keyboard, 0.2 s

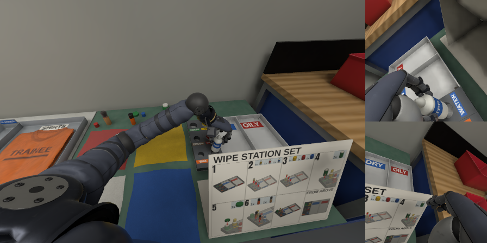R 403 233 111, 0 100 0, 41 0 91, 96, tips 15 -12 123, 21 106 124, 4 106 125, -13 107 122, -28 104 102. L 150 446 344, -1 100 0, -99 -1 -17, 29, tips 16 -23 124, 24 -66 126, 6 -67 125, -10 -43 56, -22 -42 51. Base. Head 24 44. Camera 565, 0 69 72, 100 0 0

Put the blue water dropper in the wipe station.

L> d5 f14 s1 x15
